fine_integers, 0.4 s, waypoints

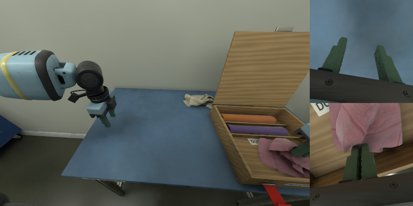R 393 -462 93, 0 -1 -100, -17 -99 1, 4. L 477 226 95, 0 0 -100, 100 0 0, 46. Base. Head 5 42. Camera 207 7 450, 74 6 -67, 9 -100 0
39265,-46239,9326,31216,-2662,-56,369,47663,22611,9498,22164,22255,-94,4640,0,0,0,860,7319

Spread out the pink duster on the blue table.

40409,-44727,15913,31275,-1863,-115,0,47669,22611,9475,22182,22253,-82,4639,2,2,0,843,7316
